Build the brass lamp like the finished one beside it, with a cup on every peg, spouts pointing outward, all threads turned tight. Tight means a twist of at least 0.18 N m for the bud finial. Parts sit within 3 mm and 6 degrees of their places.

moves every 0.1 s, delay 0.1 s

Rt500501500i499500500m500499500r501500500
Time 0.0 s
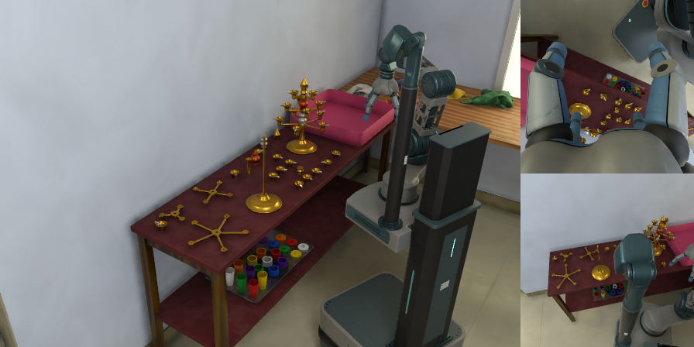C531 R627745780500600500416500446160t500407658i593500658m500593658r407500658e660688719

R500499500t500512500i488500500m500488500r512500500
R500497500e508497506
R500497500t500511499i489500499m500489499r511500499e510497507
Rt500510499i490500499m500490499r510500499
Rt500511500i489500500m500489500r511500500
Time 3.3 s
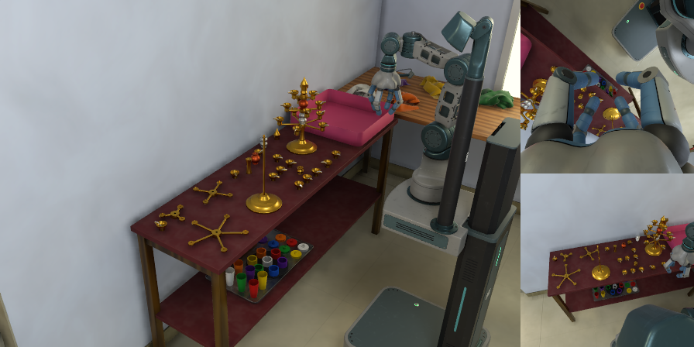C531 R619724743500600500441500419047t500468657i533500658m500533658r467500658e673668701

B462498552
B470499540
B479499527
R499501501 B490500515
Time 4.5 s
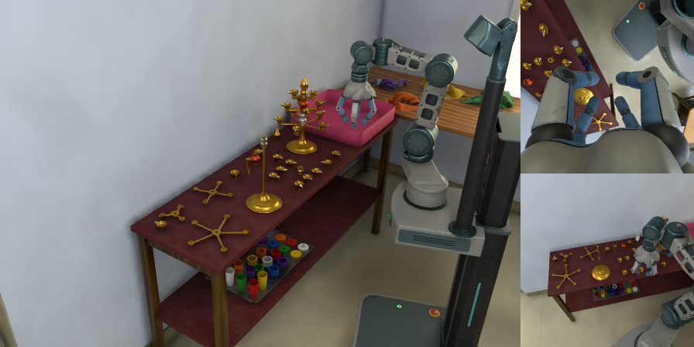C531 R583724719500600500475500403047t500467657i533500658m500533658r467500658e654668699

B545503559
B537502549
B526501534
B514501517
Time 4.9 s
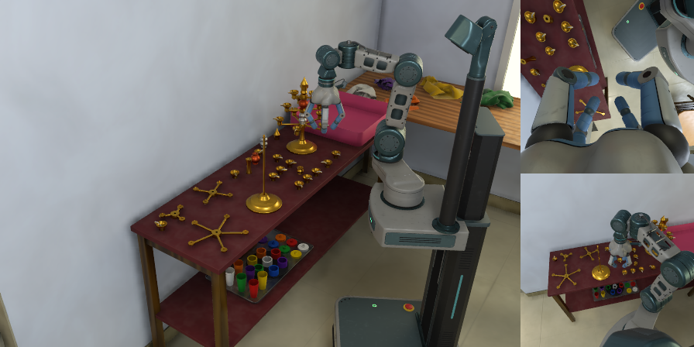C531 R555724708500600500492500400047t500467657i533500658m500533658r467500658e626668701

R502499501 B506501501
B506500486
B512500472
R499501501 B520500459
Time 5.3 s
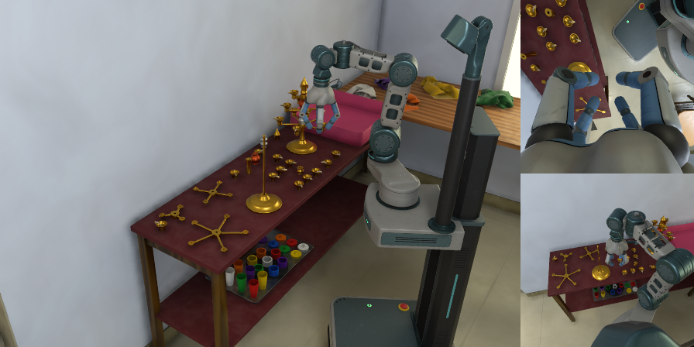C531 R552724708500600500493500400047t500467657i533500658m500533658r467500658e621668701

B527499449
B531499438
B534498432
B537498428
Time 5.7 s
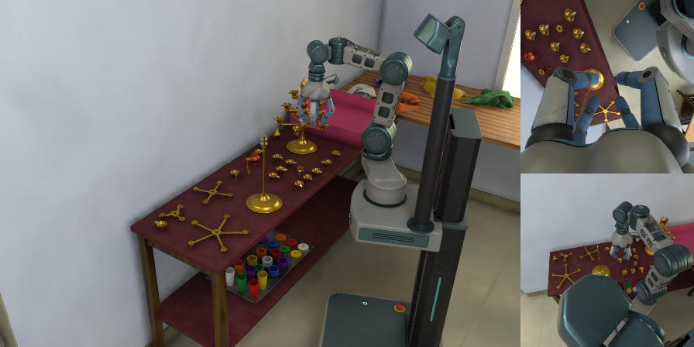C531 R549724722500600500478500402047t500467657i533500658m500533658r467500658e616668704

R500500501 B538498426
B537498427
R501500500 B535498430
B532498437
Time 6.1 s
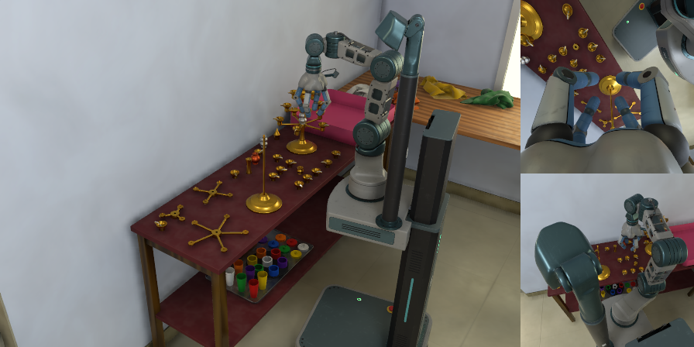C531 R549724745500600500455500411047t500467657i533500658m500533658r467500658e610668710

B528498445
B523499456
B516499470
B509499483
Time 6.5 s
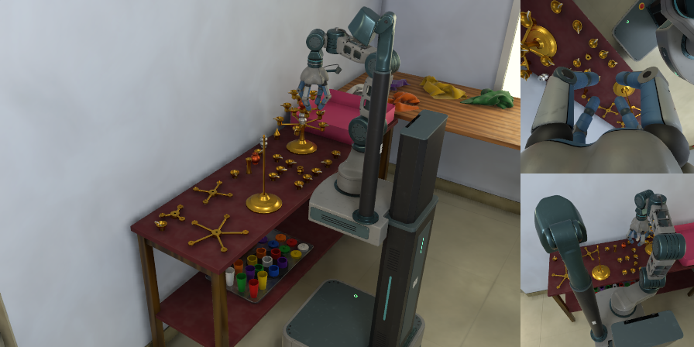C531 R551724760500600500441500419047t500467657i533500658m500533658r467500658e606668716

R500499498
hold
hold
hold
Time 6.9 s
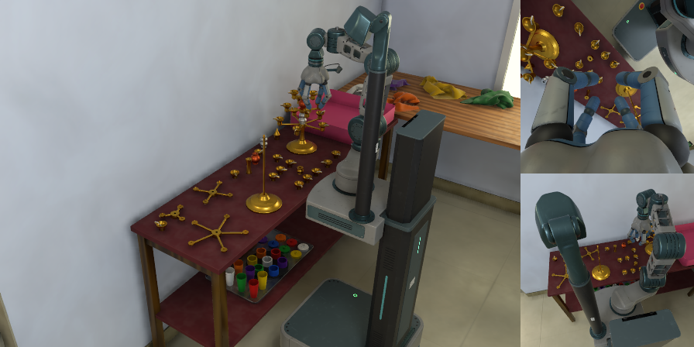C531 R552724761500600500440500420047t500467657i533500658m500533658r467500658e606668717

hold
hold
R499500500 B500500500
R493504502499502500500
R480511506498507501500
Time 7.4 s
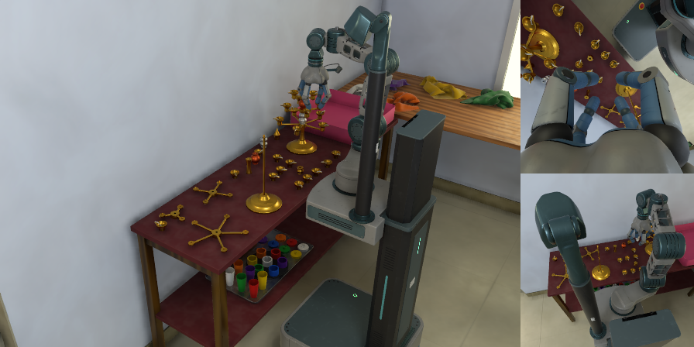C531 R552724761500600500440500420047t500467657i533500658m500533658r467500658e606668717

R465520510496512502500
R451530513496517502500
R441539515496522502500
R436548516497526501500
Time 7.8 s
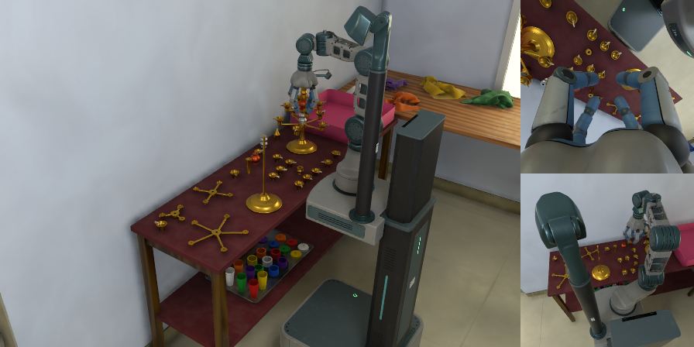C531 R538732765498600495428495431047t500467657i533500658m500533658r467500658e596668725

R435556516498527500500
R438561514500527498500
R445562511502526498500
R455559508505523498500
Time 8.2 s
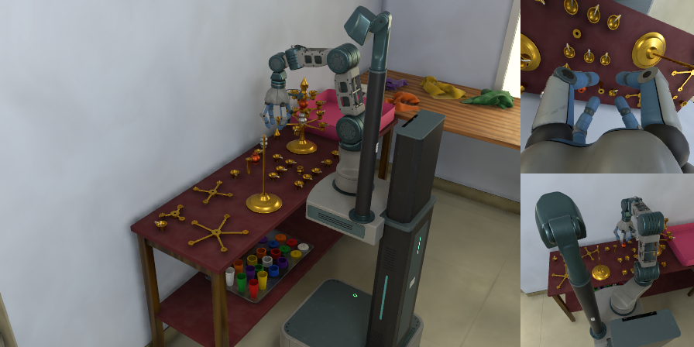C531 R512755772497600492407494464047t500467657i533500658m500533658r467500658e571671738

R467551507506519498500
R477539505505514498500
R485525503504509499500
R494512501503505500500
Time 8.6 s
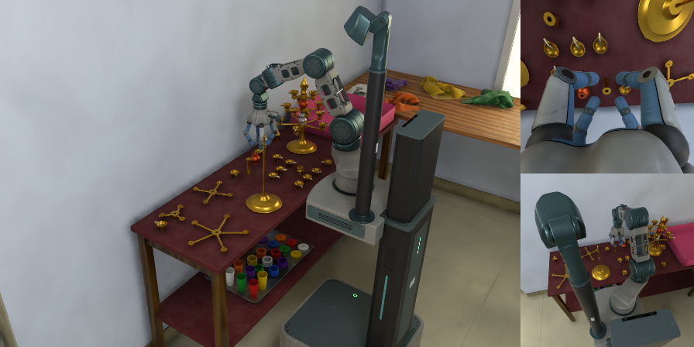C531 R498776775500600497401499489047t500467657i533500658m500533658r467500658e552678744

R499503500
hold
hold
R498502501500501500500
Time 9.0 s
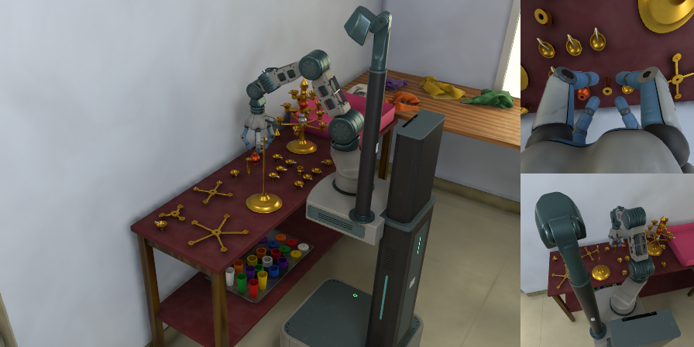C531 R495780775500600500400500495047t500467657i533500658m500533658r467500658e549679744

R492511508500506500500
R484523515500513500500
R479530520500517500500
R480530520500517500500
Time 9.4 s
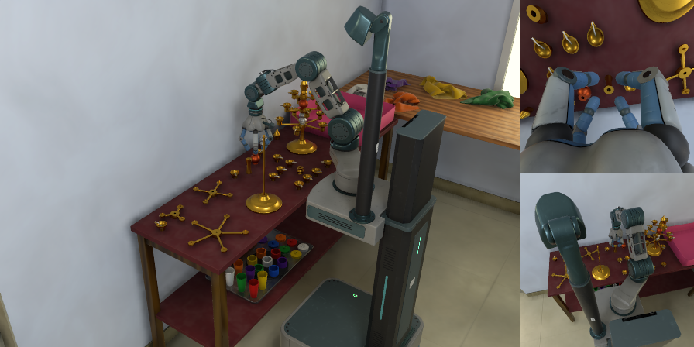C531 R492785779500600500400500504047t500467657i533500658m500533658r467500658e544682747

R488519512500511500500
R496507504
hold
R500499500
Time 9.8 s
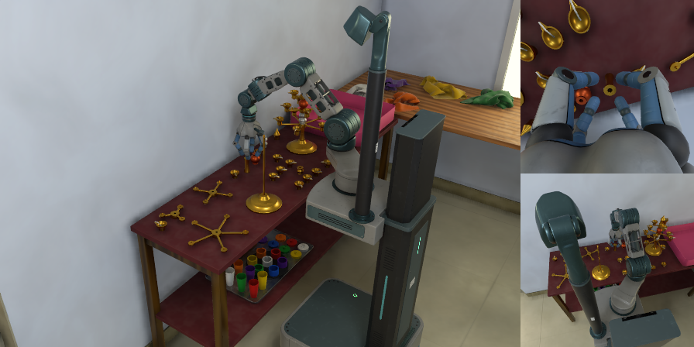C531 R486794784501600499402501521047t500467657i533500658m500533658r467500658e536688752

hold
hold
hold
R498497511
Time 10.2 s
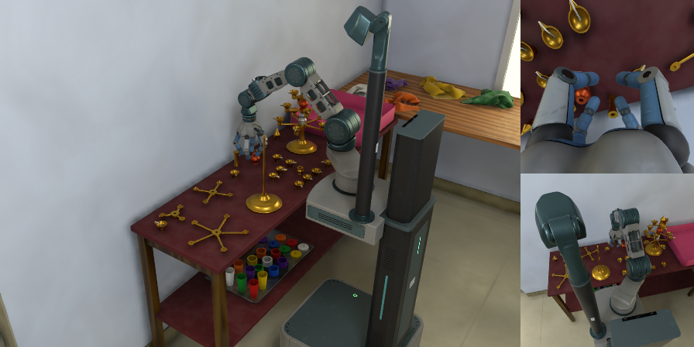C531 R486793784500600500402500521047t500467657i533500658m500533658r467500658e537688752

R494496522
R483497527
R473499526
R470505521
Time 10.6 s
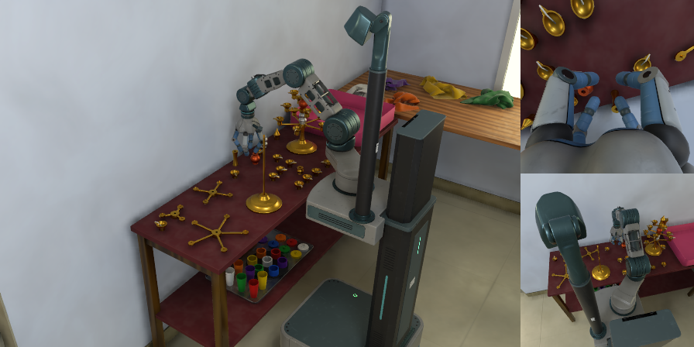C531 R483792792500600500402500521047t500467657i533500658m500533658r467500658e534692755

R474511514501500501500
R485509507
hold
hold
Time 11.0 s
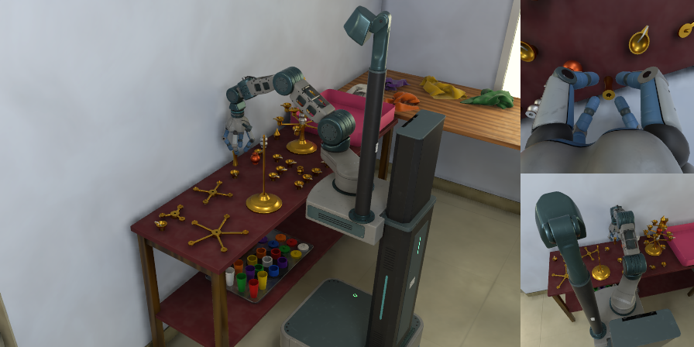C531 R473795798500600500402500520047t500467657i533500658m500533658r467500658e525700758

R500500500
hold
hold
hold
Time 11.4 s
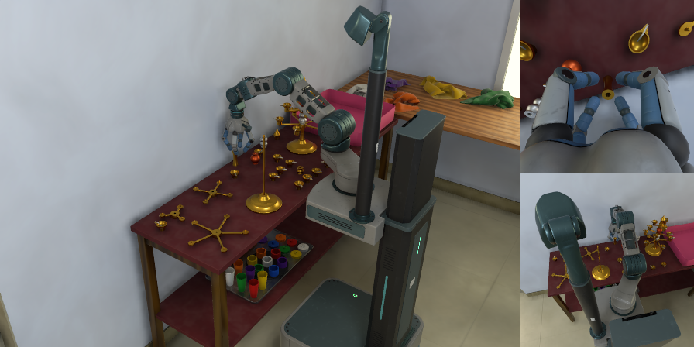C531 R473795798500600500402500521047t500467657i533500658m500533658r467500658e525700758

R499489497504493503500
R497482495509485505500
R496492500512482505500
R495509509511484505500
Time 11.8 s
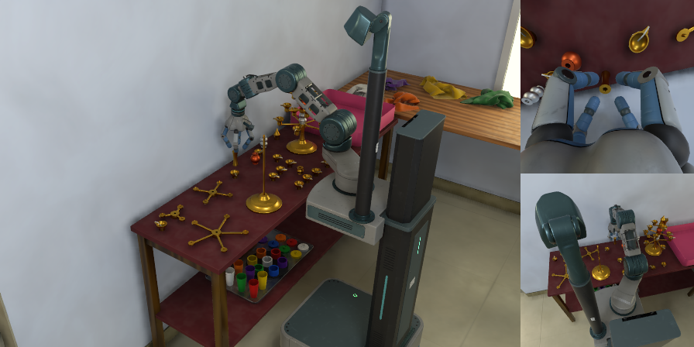C531 R472791798494599508400494507047t500467657i533500658m500533658r467500658e528696755

R496512509507490503500
R499505504
hold
hold
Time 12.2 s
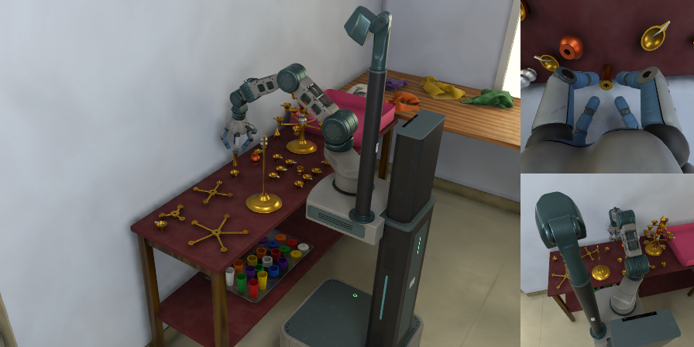C531 R471794801490598516401491494047t500467657i533500658m500533658r467500658e529695754

hold
hold
hold
R499510501t500505500i495500500m500495500r505500500
R499519503
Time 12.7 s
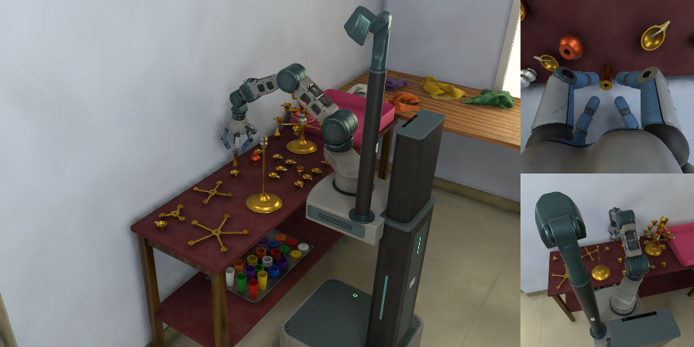C531 R470794801490598516401490494046t500468657i533500658m500533658r467500658e529695754

R498524504t500505500i495500500m500495500r505500500
R498522504t500505500i495500500m500495500r506500500
R498517502t500505500i495500500m500495500r505500500
R499511501t500505500i495500500m500495500r505500500
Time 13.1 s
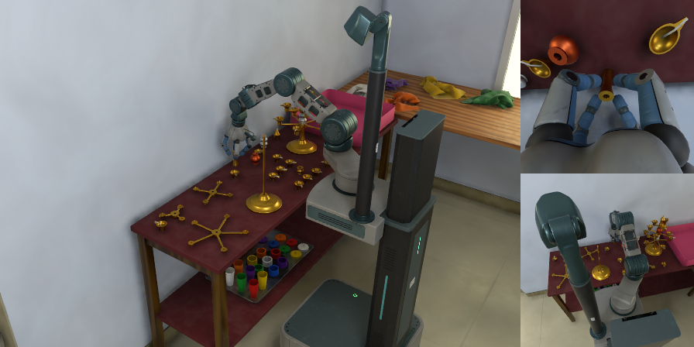C531 R470804802490598516401491494034t500474658i527500658m500527658r473500658e526700756

R500507501t500505500i495500500m500495500r506500500
R500504501t500505500i495500500m500495500r505500500
R499503501t500505500i495500500m500495500r506500500
Rt500505500i494500500m500494500r506500500
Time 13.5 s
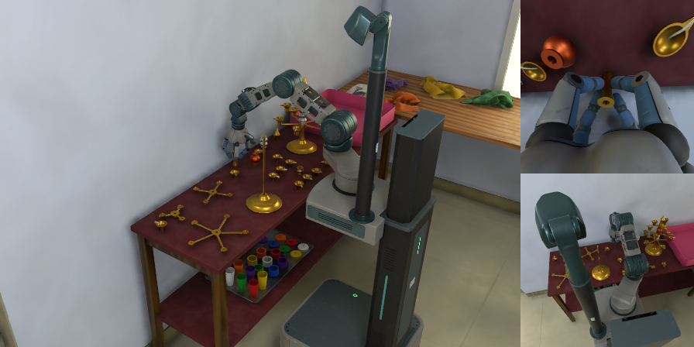C531 R470807802490598516401491494023t500480658i522500658m500522658r479500658e525702757

R500501500t500505500i494500500m500494500r506500500
Rt500500499i494500500m500494500r501500500
Rt500501499i499500499m500498499r502500499
Rt500506497i493500496m500492496r510500495
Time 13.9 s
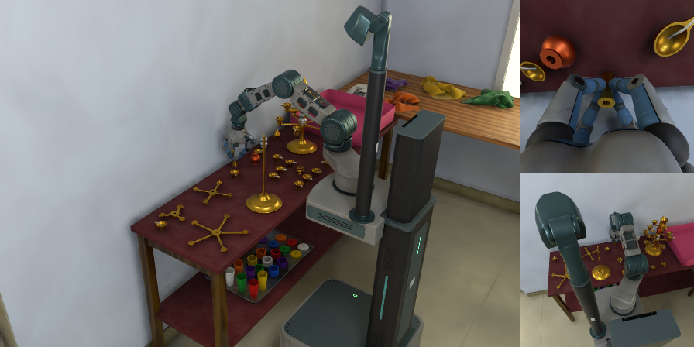C531 R469807803490598516401490494015t500483658i516500658m500517659r482500659e525703757

R501498499t500510496i488500493m500488493r516500492
R504485496500498500500i487500493m500487493
R507469491500496500500e517480492
R513456481500491499500t500510495i486500493m500486492r516500492
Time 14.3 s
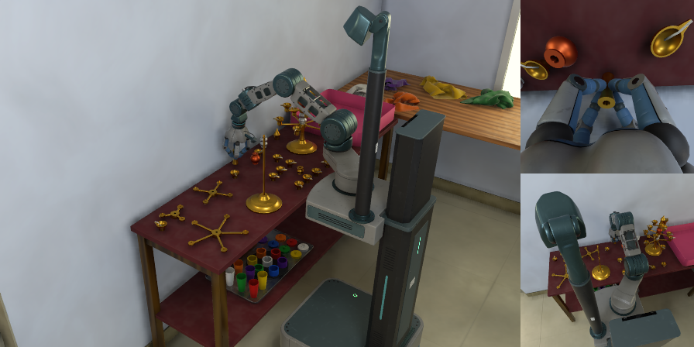C531 R470803801489598516401491492012t500484657i516500657m500516657r484500658e526701757

R519449471499486498500i485500492m500485492r516500491
R520446466499482498500t500511494i484500491m500483491r518500490
R520447464499480498500t500512494i483500490m500482490r519500489
R519449462498478497500i483500491r519500490
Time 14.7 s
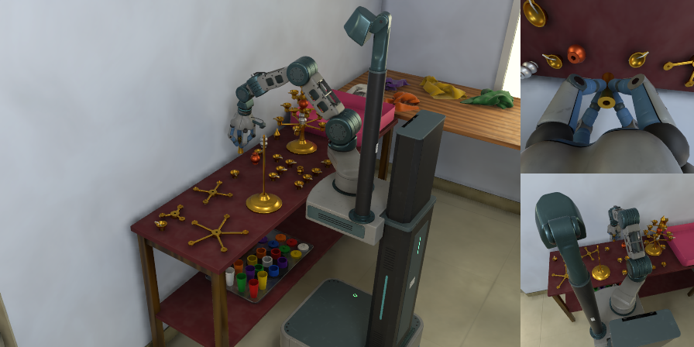C531 R477782789488598513405492471012t500485657i515500657m500516657r484500657e538686749

R518449461498477497500
R517450460498476498500
R517450459499475498500
R517451458499475498500
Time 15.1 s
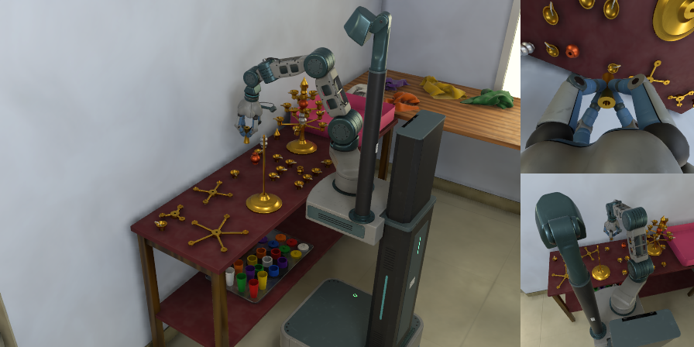C531 R485761772487599507419494441012t500485657i515500657m500516657r484500657e553675739

R515452457498475499500
R515453456498476499500
R514454455499476500500
R514455452499477500500
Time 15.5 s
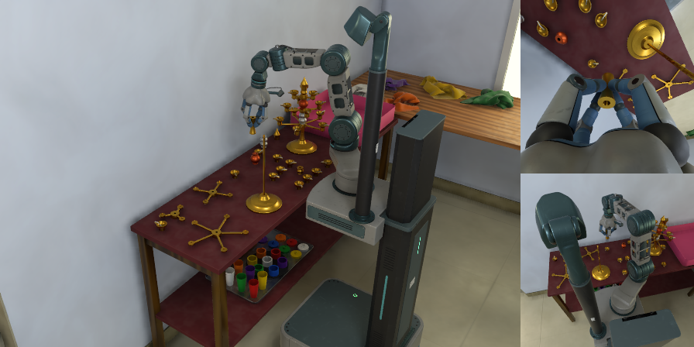C531 R491741754486599502444494417012t500485657i515500657m500516657r484500657e567669731

R514457451499479500500
R515463448500481502500
R516471447500483503500
R516489455499488501500
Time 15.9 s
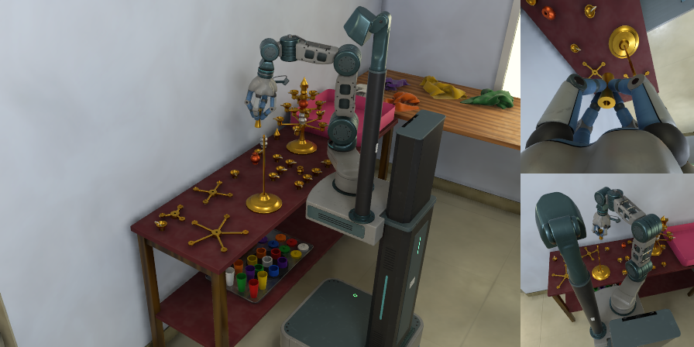C531 R496726736484599498468493405012t500485657i515500657m500516657r484500657e577668726

R513507468498493498500
R506511482499497497500
hold
hold
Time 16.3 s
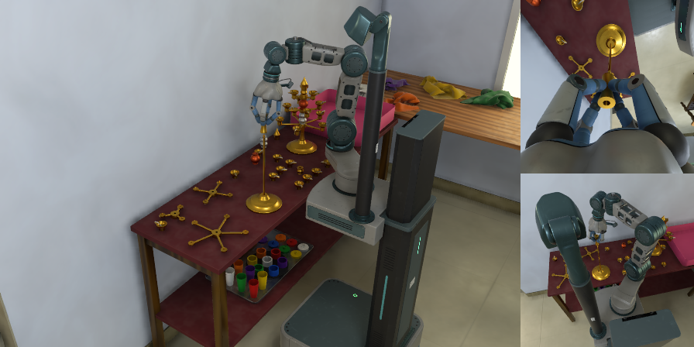C531 R501725721485599496480493402012t500485657i515500657m500516657r484500657e582668725

hold
R500500500499500500500
hold
hold
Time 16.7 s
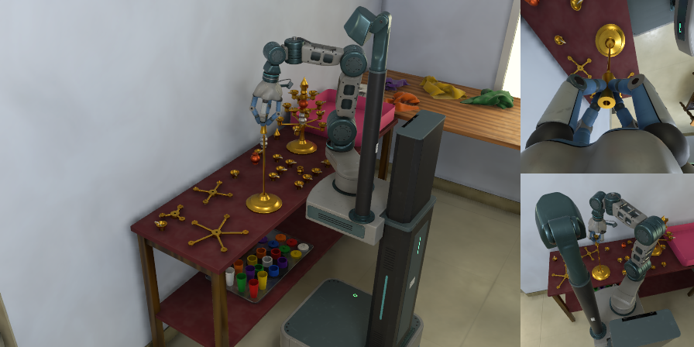C531 R501725721486599495480492402012t500485657i515500657m500516657r484500657e582668725

hold
R500501499501500498500
R500502498503500495500
R499504497503500495500
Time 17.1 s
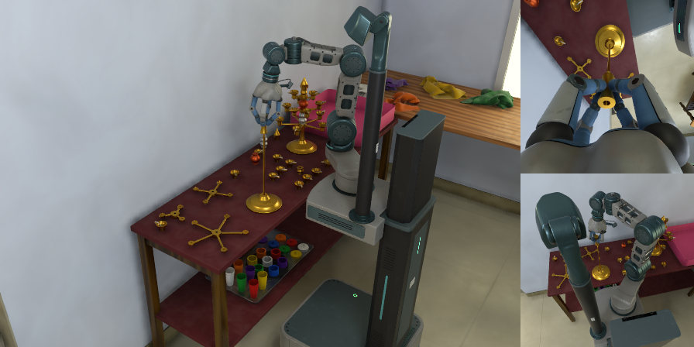C531 R501725721487599495480493402012t500485657i515500657m500516657r484500657e581668725

R499505498501500497500
R501505500
R501505501500500499500
R499505499
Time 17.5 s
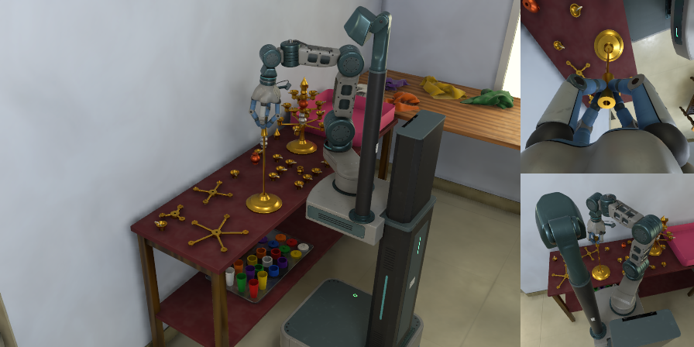C531 R501728721492600498479496402012t500485657i515500657m500516657r484500657e578668724

R499504499
Rt500511495i483499491m499482490r519499490
Ri483499491m499482490r519499490
Ri483499491m499482490r519499490
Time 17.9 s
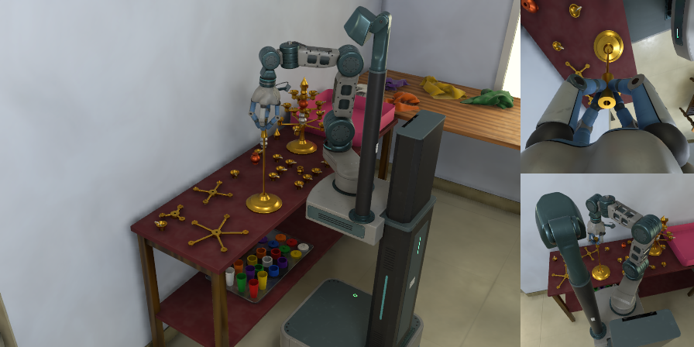C531 R501729720492600498479496402012t500485657i515500657m500516657r484500657e578668724

Ri483499491m499482490r519499490
R500505500i483499491m499482490r519499490
R501518500i483499491m499482490r519499490
R502530500499500501500i483499491m499482490r519499490
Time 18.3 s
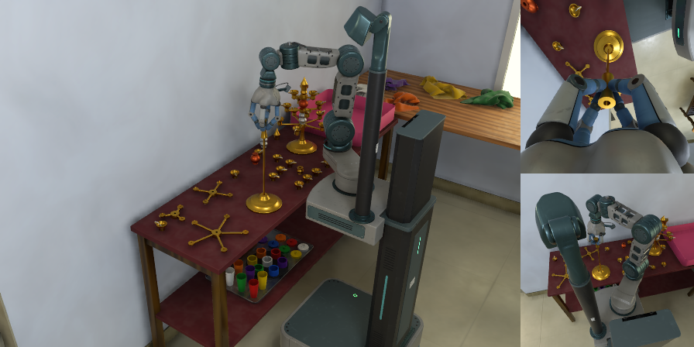C531 R501731720492600498479496402012t500485657i515500657m500516657r484500658e578668724

R502535501497500504500i483499491m499482490r519499490
R502535501494500509500i483499491m499482490r519499490
R502534500490500513500i483498491m499482490r519498489
R503535500488499515500i483498491m499482490r519498489e520498504
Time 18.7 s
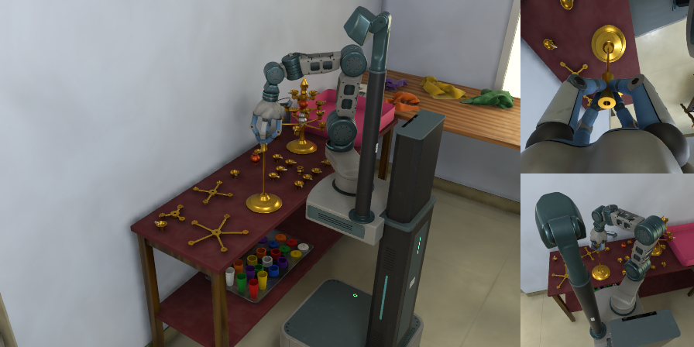C531 R501746721484598492480489403012t500485657i515500657m500516657r484500658e581668725

R503535501487499517500i483498491m499482490r519498489
R503535500488500517500i483498490r519498489
R502534499490500513500i484498491m499481489r520498489
R501534499493500508500i485498492m499481489r520498489
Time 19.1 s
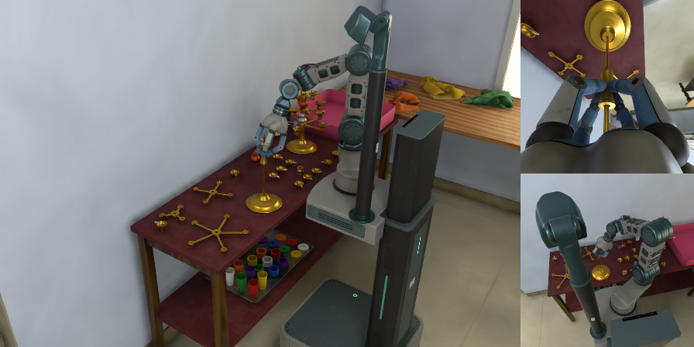C531 R502761721463590477485470406013t500485657i515500656m500516658r483500658e588667726

R500535498i485498492m499481488r521498488
R500535498i485498492m499480488r521498488e478506509
R500535497i485498493m499480489r521498488e477508509
R500535497i485498493m499480489r521498488e476511509
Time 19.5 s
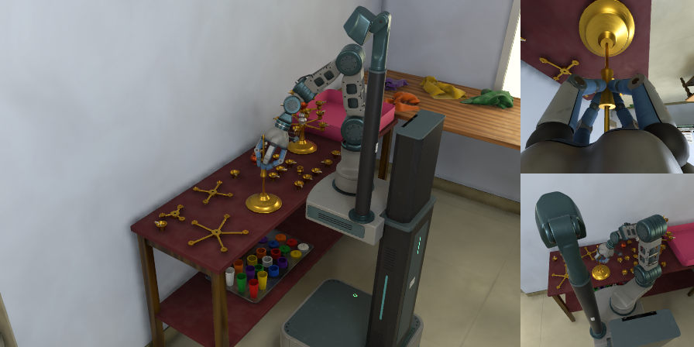C531 R502773722459587474486465407013t500485657i515500656m500517658r483500658e580669729

R500536498i486498493m498480489r521498488e475513509
R501534498i486498493m498480488r521498488
R501530498i486498493m498480488r521498488
R501524498i486498493m498479488r521498488
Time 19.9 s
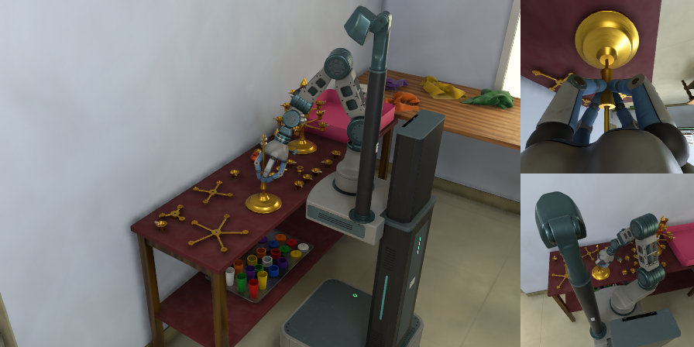C531 R502790721459587474486465407013t500485657i515500656m500517658r483500658e570674733

R501516498i486498493m498479488r521498488
R501511498t500507497i491499496m499487493r513499493
R501507499t500501499i499500499m500498499r502500499
R501504499t500498500i502500500m500502500r498500500
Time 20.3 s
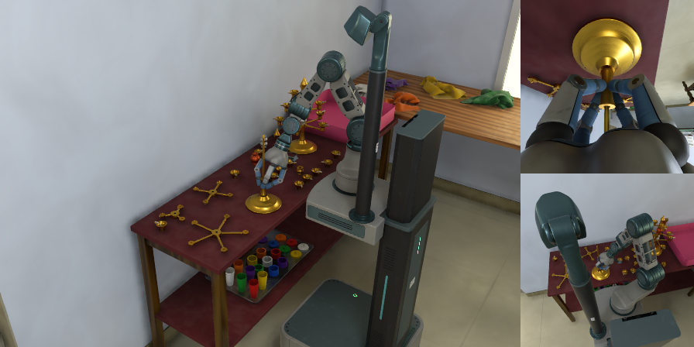C531 R502796721458587474486465407013t500485657i515500656m500517658r482500659e564677735

Rt500496500i504500500m500504500r497500500
Rt500492500i508500500m500507499r492500499
Rt500482500i517500501m500516499r484500498
Rt500486500i514500501m500513499
